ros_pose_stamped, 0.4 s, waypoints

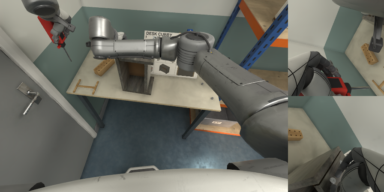R 718 45 1108, -3 -34 -94, 99 -14 2, 8, tips 17 33 122, 18 69 123, 7 47 79, -11 44 71. L 666 296 1250, 8 52 -85, -98 21 3, 36, tips 14 -24 134, 26 -76 136, 7 -75 135, -10 -74 131. Base. Head -5 56. Camera 129 -4 1573, 55 -5 -83, -9 -100 0
right_pose: {position: {x: 0.7183, y: 0.0448, z: 1.1079}, orientation: {x: 0.744, y: 0.645, z: -0.123, w: 0.121}}
right_gripper: {position: 0.0083}
right_thumb: {thumb_x: 0.0168, thumb_y: 0.0333, thumb_z: 0.1224}
right_index: {index_x: 0.0180, index_y: 0.0687, index_z: 0.1233}
right_middle: {middle_x: 0.0072, middle_y: 0.0469, middle_z: 0.0791}
right_ring: {ring_x: -0.0108, ring_y: 0.0437, ring_z: 0.0709}
left_pose: {position: {x: 0.6662, y: 0.2965, z: 1.2502}, orientation: {x: -0.599, y: 0.752, z: 0.185, w: 0.204}}
left_gripper: {position: 0.0357}
left_thumb: {thumb_x: 0.0143, thumb_y: -0.0240, thumb_z: 0.1336}
left_index: {index_x: 0.0256, index_y: -0.0764, index_z: 0.1359}
left_middle: {middle_x: 0.0067, middle_y: -0.0754, middle_z: 0.1347}
left_ring: {ring_x: -0.0104, ring_y: -0.0740, ring_z: 0.1312}
base: {forward: 0.0000, left: 0.0000, turn_left: 0.000}
head: {pan: -0.089, tilt: 0.976}

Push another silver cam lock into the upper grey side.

right_pose: {position: {x: 0.7183, y: 0.0467, z: 1.1073}, orientation: {x: 0.736, y: 0.642, z: -0.154, w: 0.151}}
right_gripper: {position: 0.0081}
right_thumb: {thumb_x: 0.0167, thumb_y: 0.0339, thumb_z: 0.1223}
right_index: {index_x: 0.0179, index_y: 0.0685, index_z: 0.1232}
right_middle: {middle_x: 0.0071, middle_y: 0.0472, middle_z: 0.0800}
right_ring: {ring_x: -0.0108, ring_y: 0.0437, ring_z: 0.0711}
left_pose: {position: {x: 0.6659, y: 0.2963, z: 1.2511}, orientation: {x: -0.598, y: 0.752, z: 0.186, w: 0.205}}
left_gripper: {position: 0.0203}
left_thumb: {thumb_x: 0.0302, thumb_y: -0.0750, thumb_z: 0.1086}
left_index: {index_x: 0.0218, index_y: -0.0436, index_z: 0.1230}
left_middle: {middle_x: 0.0054, middle_y: -0.0614, middle_z: 0.1297}
left_ring: {ring_x: -0.0101, ring_y: -0.0652, ring_z: 0.1284}
